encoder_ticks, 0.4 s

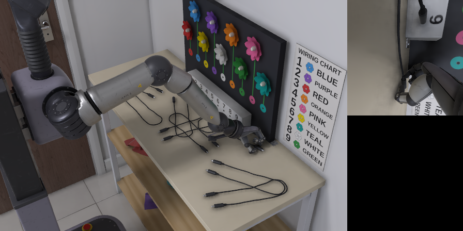R joints 111 4 -13 79 10 21 -45, 646 -312 1, 24 -59 -77, 95 32 5, 12, tips 13 22 90, 14 57 92, 5 36 62, -9 34 55. Torso joints 724. Base. Camera -104 -1130 1013, 36 70 -62, 87 -50 -6
3305,2088,1905,2942,2164,2284,1535,12,13,22,90,14,57,92,5,36,62,-9,34,55,724,0,0,2048

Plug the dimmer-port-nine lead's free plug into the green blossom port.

3303,2089,1905,2940,2163,2284,1535,4,15,26,90,16,49,92,5,36,62,-9,34,55,724,0,0,2048
